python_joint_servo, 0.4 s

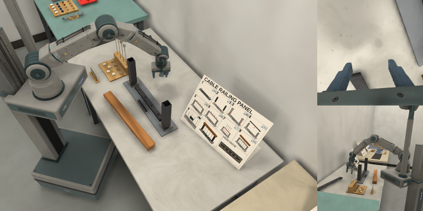R joints -30 62 2 73 16 44 -90, 572 376 78, -10 21 -97, -94 -34 2, 68. Torso joints 603. Base. Camera 849 -770 1220, -15 62 -77, 97 24 0
arm.servo_j([-0.525, 1.085, 0.043, 1.278, 0.287, 0.772, -1.575])
arm.gripper.move(0.068)
torso.move(0.603)
base.move(0.000, 0.000, 0.000)

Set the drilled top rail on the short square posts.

arm.servo_j([-0.713, 1.315, -0.181, 0.818, 0.213, 1.023, -1.141])
